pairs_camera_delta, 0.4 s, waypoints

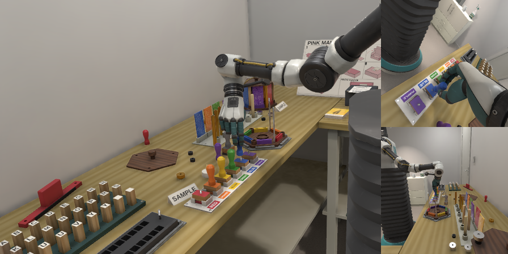R 154 42 1230, 10 94 31, -21 33 -92, 15, tips 15 30 124, 24 60 125, 6 59 125, -10 43 56, -22 42 51. Base. Camera 546, -10 -94 -32

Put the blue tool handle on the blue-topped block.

position x=+3 y=+8 z=+2 rotation rx=+0.0 ry=+0.7 rz=+0.1 grip=-14 thumb thumb_x=+3 thumb_y=+25 thumb_z=-9 index index_x=-3 index_y=-13 index_z=-5 middle middle_x=-1 middle_y=-12 middle_z=-6 ring ring_x=+0 ring_y=+0 ring_z=+0 little little_x=+1 little_y=-1 little_z=+0 | base forward=+0 left=+0 turn_left=+0.0
